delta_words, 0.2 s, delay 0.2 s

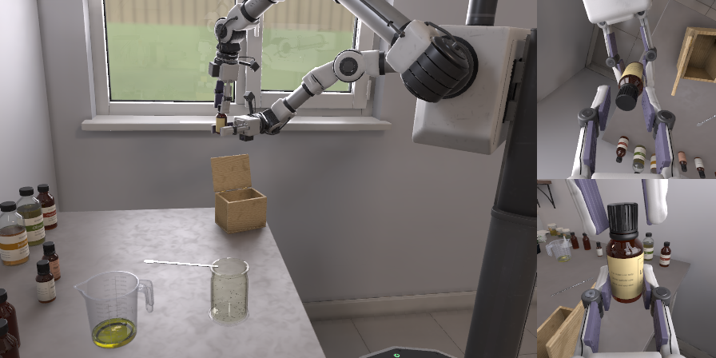R -133 304 1380, -70 0 -71, -71 0 70, 31. L -129 231 1383, -11 98 16, 49 20 -85, 37. Camera 1311, 1 31 95, 100 -4 0

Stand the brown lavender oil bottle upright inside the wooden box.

R right 0 close 31 L right 1 up 1 tipaway 15 ccw 46 tipright 5
